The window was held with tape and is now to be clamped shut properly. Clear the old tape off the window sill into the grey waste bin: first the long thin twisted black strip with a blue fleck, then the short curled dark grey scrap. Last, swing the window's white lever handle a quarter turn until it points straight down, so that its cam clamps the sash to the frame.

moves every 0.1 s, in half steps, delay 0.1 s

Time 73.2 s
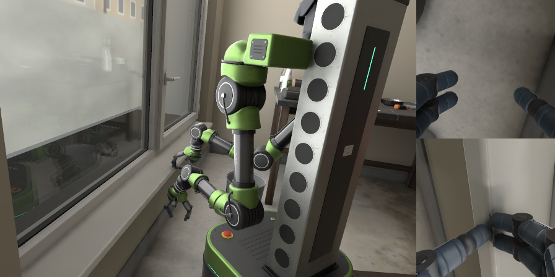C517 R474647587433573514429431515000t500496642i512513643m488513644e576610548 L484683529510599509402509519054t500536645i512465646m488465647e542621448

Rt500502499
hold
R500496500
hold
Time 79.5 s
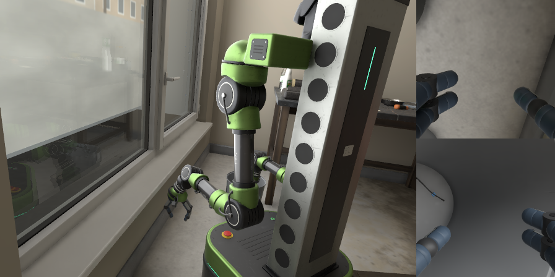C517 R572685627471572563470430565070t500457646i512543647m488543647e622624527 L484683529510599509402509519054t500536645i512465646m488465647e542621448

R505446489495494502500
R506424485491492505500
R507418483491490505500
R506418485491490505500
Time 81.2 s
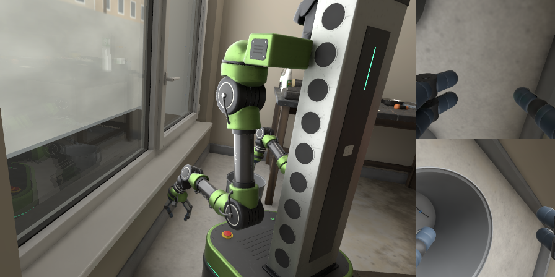C517 R565645624451569553466429561106t500438646i512560647m488562648e621624531 L484683529510599509402509519054t500536645i512465646m488465647e542621448

R417394521522478520500t500491499i500510499m500509499
R417392521522478520500i500505500
R420394520523476518500i500503500
R420392520521476518500t500499500
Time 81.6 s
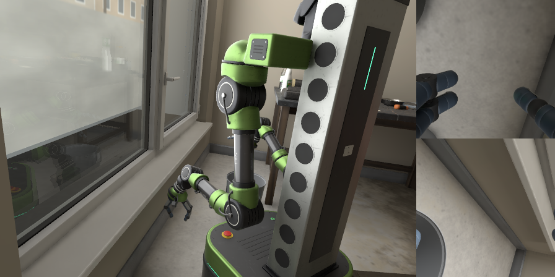C517 R550627628438556554467418547126t500426645i512574646m488574647e616623538 L484683529510599509402509519054t500536645i512465646m488465647e542621448

R419394522521476518500
R419392522520478519500
R419394522520478519500
R419394522522478520500
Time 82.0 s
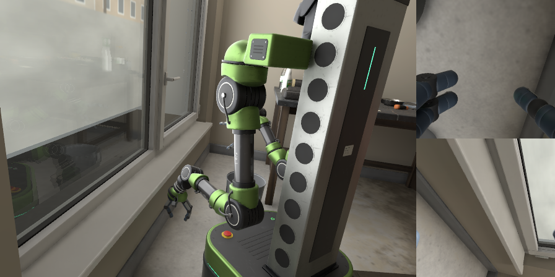C517 R536609631425543551471410533126t500425645i512574647m488574647e609621548 L484683529510599509402509519054t500536645i512465646m488465647e542621448

R419394522522478520500
R419394522523478518500
R419394522521478518500
R419392522521476518500
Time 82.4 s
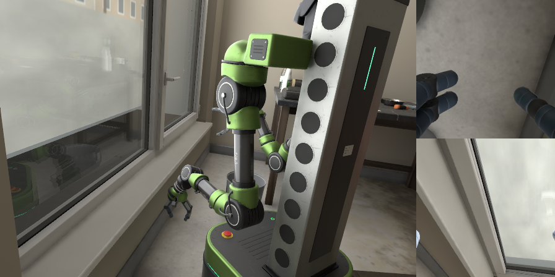C517 R522590635415528545478404518126t500425645i512574647m488574647e601616559 L484683529510599509402509519054t500536645i512465646m488465647e542621448

R419394522520476519500
R419394522520478519500
R419394522520478519500
R419392522523478518500
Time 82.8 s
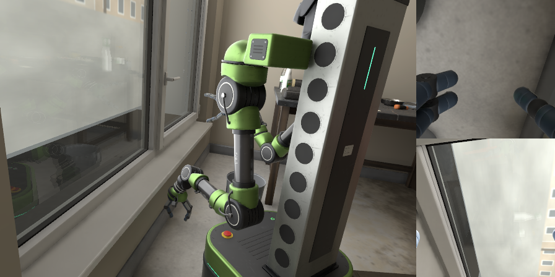C517 R507572639407514535487401504126t500425645i512574647m488574647e593609569 L484683529510599509402509519054t500536645i512465646m488465647e542621448

R419396522521478518500
R417406521519480517500
R414422522515484515500
R411448520511490509500
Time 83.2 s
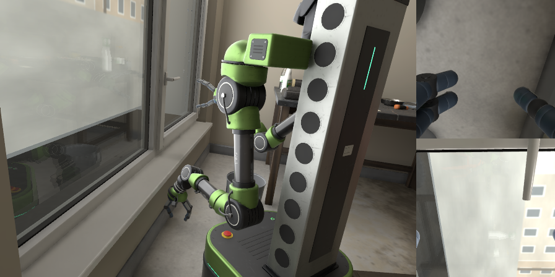C517 R492555642403501523497400491126t500425645i512574647m488574647e584599578 L484683529510599509402509519054t500536645i512465646m488465647e542621448

R413472519
R438488512
R469496506
hold
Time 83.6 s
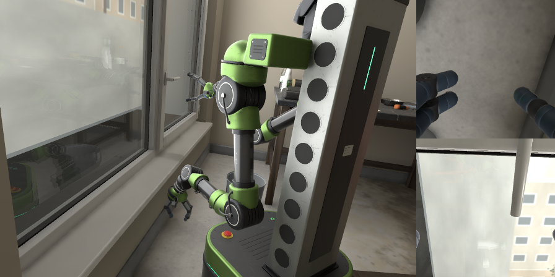C517 R479550645402497520500401487126t500425645i512574647m488574647e576591582 L484683529510599509402509519054t500536645i512465646m488465647e542621448

hold
hold
R466500498499500502500
R433500499
R411500503497500501500
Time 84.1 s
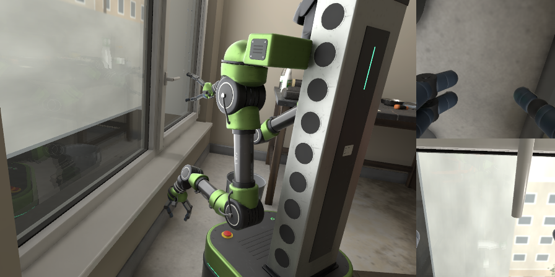C517 R478550646402497520501401487126t500425645i512574647m488574647e575590582 L484683529510599509402509519054t500536645i512465646m488465647e542621448

R418502508495500502500
R436506507492500503500
R454510502488502503500
R472518494479502504500
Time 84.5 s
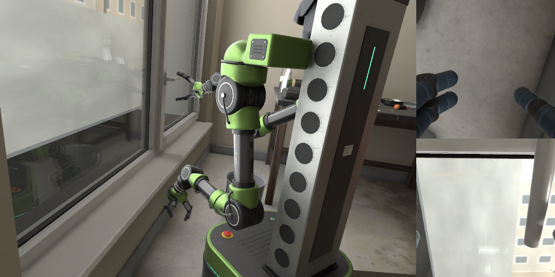C517 R465550646402496520502401489126t500425645i512574647m488574647e568584583 L484683529510599509402509519054t500536645i512465646m488465647e542621448

R483522488472500505500
R493528482465500506500
R494534478462500508500
R496540474457500508500i500496502m500496502
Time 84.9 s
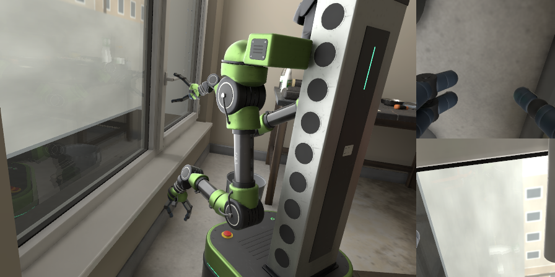C517 R459552646402496521505400502126t500425645i512577646m488576645e567583582 L484683529510599509402509519054t500536645i512465646m488465647e542621448

R495546472455500509500i500493503m500491504
R495550467451498507500i500489505m500486507
R493556466450498509500i500485506m500479510
R492558464449498508500i500482507m500473512
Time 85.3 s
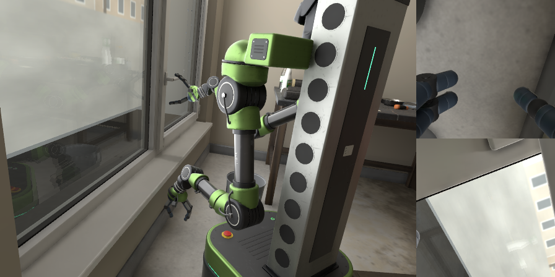C517 R458555640403495522511404527126t500425645i512585641m488591638e568585581 L484683529510599509402508519054t500536645i512465646m488465647e542621448

R490556458449500508500i500479509m500469514
R489550454449500508500i500477509m500466514
R488548451449498508500i500476509m500463514
R487544449448498510500i500475509m500461514
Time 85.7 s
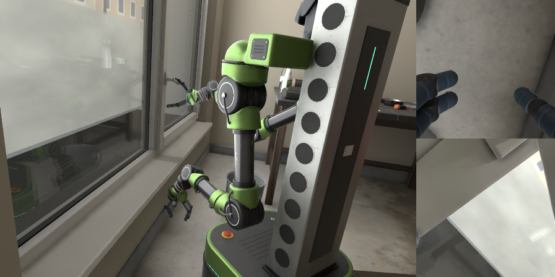C517 R458560635403496524516416552126t500425645i512583642m488589639e569588579 L484683529510599509402508519054t500536645i512465646m488465647e542621448

R486540446448498510500i500475509m500460513
R484536441450496509500i500476508m500459512
R482530440450496509500i500476508m500459512
R480526435450496509500i500477507m500459511
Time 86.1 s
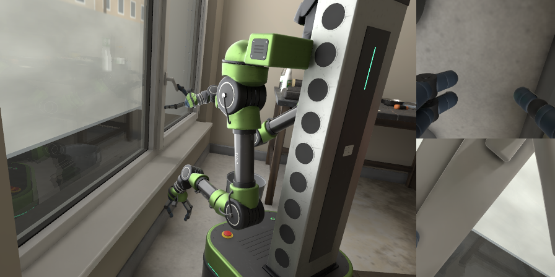C517 R457562630403496526521432570126t500425645i512577645m488582643e570592575 L484683529510599509402508519054t500536645i512465646m488465647e542621448

R480520435450496509500m500459510
R479514432450494509500m500459509
R478508434450494509500m500459509
R478504434453494508500m500459509
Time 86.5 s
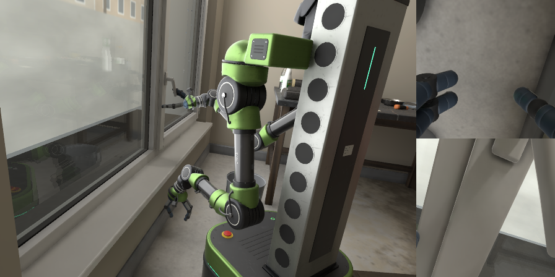C517 R455564622404497527526459587126t500425645i512573647m488577645e572596571 L484683529510599509402508519054t500536645i512465646m488465647e542621448

R478500436457494508500m500459509
R479496438459494509500
R480492441464494508500i500482505m500459508
R481490444466492509500
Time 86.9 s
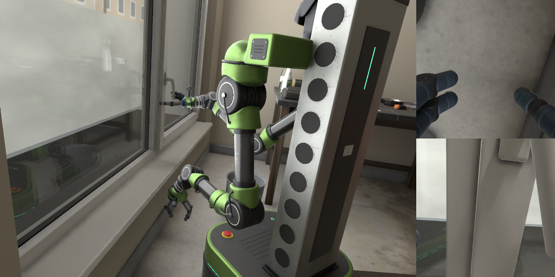C517 R454563616404499528528484595126t500425645i512572647m488576646e572599568 L484683529510599509402508519054t500536645i512465646m488465647e542621448

R483488449468492508500i500483505m500459508
R483486453471492507500m500458508
R483486453475494507500i500484505
R482486455478494506500
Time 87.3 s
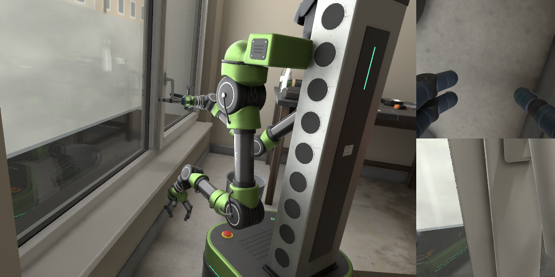C517 R453562611404500528528503596126t500425645i512572647m488575646e572600565 L484683529510599509402508519054t500536645i512465646m488465647e542621447

R481486457481494505500i500485504
R484486461482492505500i500486504m500457508
R485488463487492505500
R486490468
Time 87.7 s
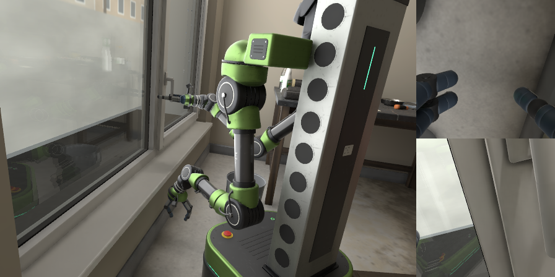C517 R452560608404502528528516595126t500425645i512572647m488575646e572601564 L484683529510599509402508519054t500536645i512465646m488465647e542621447

R485492469497494503500i500487504
R486492472
Ri500488504
hold
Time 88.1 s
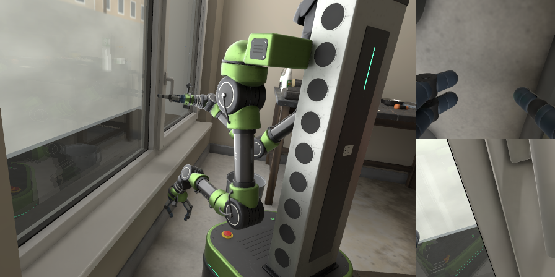C517 R452560608404502528527519594126t500425645i512572647m488576646e572602563 L484683529510599509402508519054t500536645i512465646m488465647e542621447

R486494472501492503500i500488504
R484500471513490499500i500488504
R486506472528486497500i500489504
R497510477537486496500
R515510485537488494500
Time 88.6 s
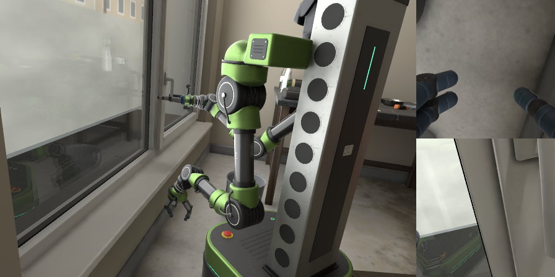C517 R452561607403501526526510596126t500425645i512574647m488575646e572601564 L484683529510599509402508519054t500536645i512465646m488465647e542621447

R544506484532492496500i500487504m500458508
R572502479526494496500m500461507
R603496468
R621496463i500493502m500468505
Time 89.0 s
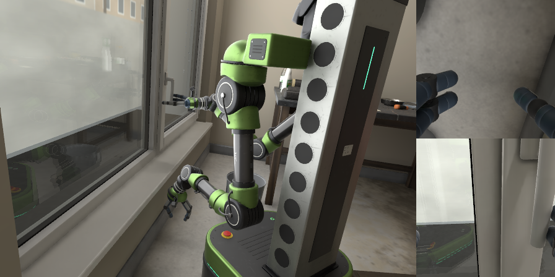C517 R460563606402500522522492597124t500425645i512567649m488564651e575603564 L484683529510599509402509519054t500536645i512465646m488465647e542621447

R624500471i500504499m500496500
R616502478i500510497m500528495
R583500486m500533493
Ri500506497m500526493 L500498500
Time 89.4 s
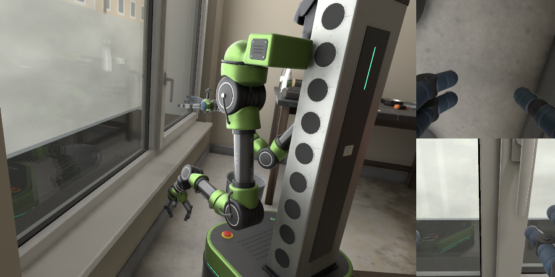C517 R480563601402500522522491597120t500425645i512570649m488555652e588612559 L484683529510599509402509519054t500536645i512465646m488465647e542621447

hold
R503498497i500502499
R502498496 L500500496
hold
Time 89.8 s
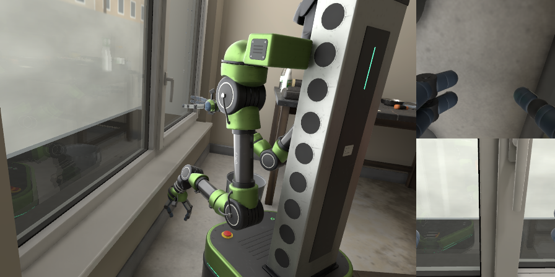C517 R483563601402500522522491597126t500425645i512573646m488573647e591613558 L484683529510599509402509519054t500536645i512465646m488465647e541621448

Rm500501500
L500498500
hold
hold
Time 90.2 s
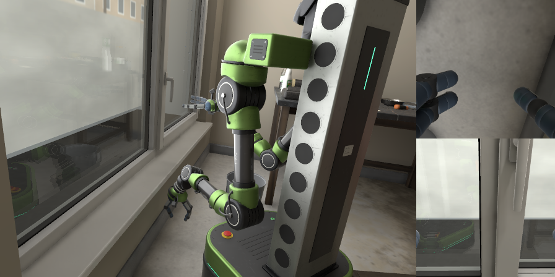C517 R483563601402500521521491597126t500425645i512574646m488574647e591613558 L484683529510599509402509519054t500536645i512465646m488465647e542621447

R501498498
hold
hold
hold
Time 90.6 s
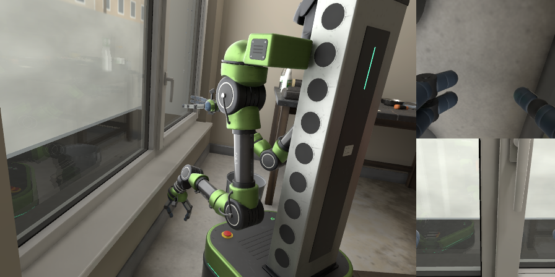C517 R483563600402500521521491597126t500425645i512574646m488574647e591613558 L484683529510599509402509519054t500536645i512465646m488465647e542621448

done
